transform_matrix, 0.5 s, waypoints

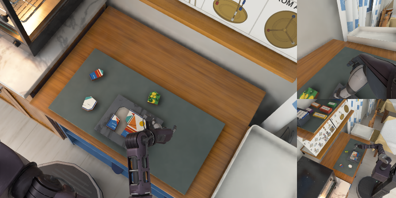R 520 -329 94, 63 32 -70, 27 -94 -19, 50, tips 12 -3 104, 12 82 105, 5 37 63, -8 34 56, -18 33 50. Base. Camera 115 -467 1402, 33 17 -93, 53 -85 3
matrix: 0.724 0.274 0.633 0.520 0.074 -0.943 0.323 -0.329 0.686 -0.187 -0.703 0.094; gripper: 0.050; thumb: 0.012 -0.003 0.104; index: 0.012 0.082 0.105; middle: 0.005 0.037 0.063; ring: -0.008 0.034 0.056; little: -0.018 0.033 0.050
base: 0.000 0.000 0.000

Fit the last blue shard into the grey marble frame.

matrix: 0.547 0.765 0.340 0.545 0.573 -0.638 0.515 -0.139 0.611 -0.087 -0.787 0.087; gripper: 0.049; ring: -0.008 0.034 0.055
